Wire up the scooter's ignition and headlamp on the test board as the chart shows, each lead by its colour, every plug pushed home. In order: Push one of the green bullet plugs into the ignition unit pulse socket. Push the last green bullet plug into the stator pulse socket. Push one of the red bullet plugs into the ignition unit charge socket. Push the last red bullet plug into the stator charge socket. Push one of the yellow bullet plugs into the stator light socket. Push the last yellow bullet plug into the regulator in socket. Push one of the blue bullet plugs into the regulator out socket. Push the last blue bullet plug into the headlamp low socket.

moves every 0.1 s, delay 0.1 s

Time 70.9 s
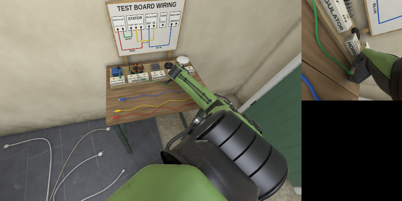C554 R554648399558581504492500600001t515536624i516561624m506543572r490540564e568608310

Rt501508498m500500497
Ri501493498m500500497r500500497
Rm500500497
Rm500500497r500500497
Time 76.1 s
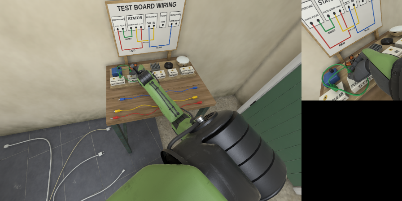C554 R467631399427557537548506587000t515537624i516560625m507545563r490544555e535625303

R498508499t501510497i502489497
Rt501512496i502487496
Rt501514495i502485495
Rt501508498i501491497
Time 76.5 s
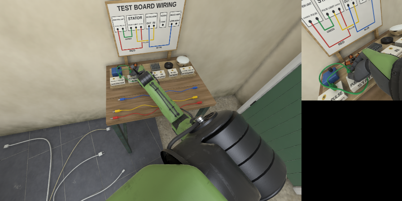C554 R468632399427558536548506587000t515537624i516559625m507545563r490544555e535625303

hold
hold
Rt501509497
hold
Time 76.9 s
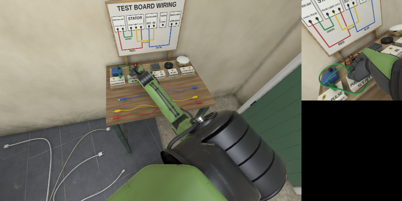C554 R468632399427558536548506587000t514537624i516559625m507545563r490544555e535625303

Rt501510497i501491497
R498505499501499499500t502513496i502487496
R498509499503497499500
R498512498503497499500t502515495i502486495
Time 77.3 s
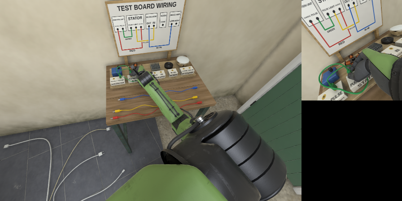C554 R467633399427557536547504588000t515537624i516559625m507545563r490544555e535625302

R498514498t502518493i503483493
R497514498t503521492i504480492
R496515498499499499500t502524490i504477490
R497514498t502526489i504474488
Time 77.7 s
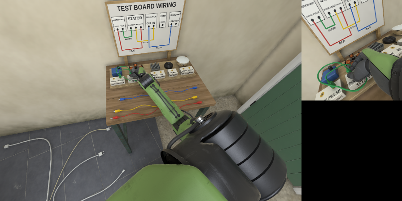C554 R467635399426557536545502590000t517539624i519559626m507545563r490544555e535626302

R497513500t501528487i502471486
R497513501
R498511501
R498508500
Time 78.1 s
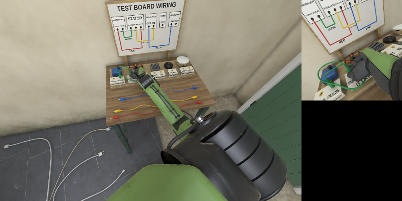C554 R467636399426557536545502590000t516539624i517559625m507545563r490544555e535626302

R498505499498501499500
hold
hold
hold
